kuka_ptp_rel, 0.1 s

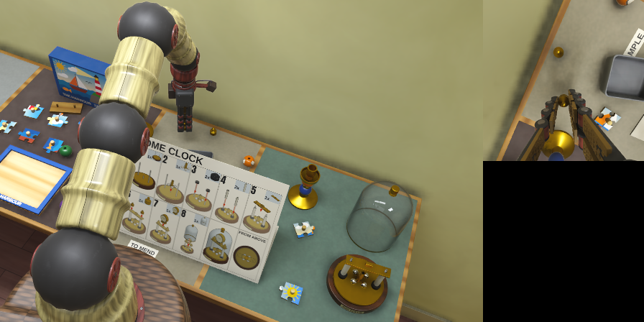R joints 0 71 -5 75 0 37 -106, 766 0 63, 1 0 -100, -96 -27 -1, 19. Torso joints 388. Base. Camera -265 -241 1245, 61 3 -79, 15 -98 9

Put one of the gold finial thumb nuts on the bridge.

PTP_REL {A1 1.43, A2 -2.12, A3 0.75, A4 2.65, A5 -0.83, A6 -1.42, A7 -0.09}
GRIP(9.4)
